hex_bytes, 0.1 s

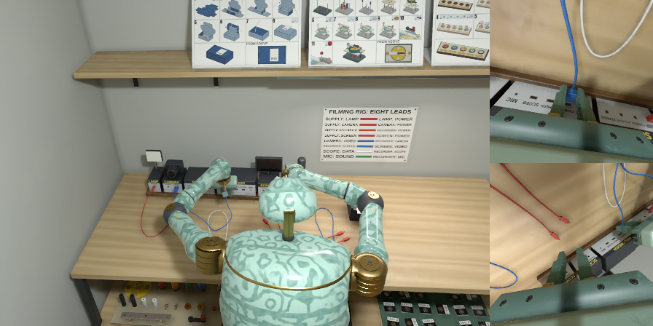R 86 1124 1363, -32 86 41, -89 -42 20, 21. L -136 1198 1501, 5 94 34, -99 1 12, 19. Base. Camera 1262, -3 57 82, 100 4 0

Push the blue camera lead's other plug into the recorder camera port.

800800800800800800CFB7DE80780C800800800FFF800800800
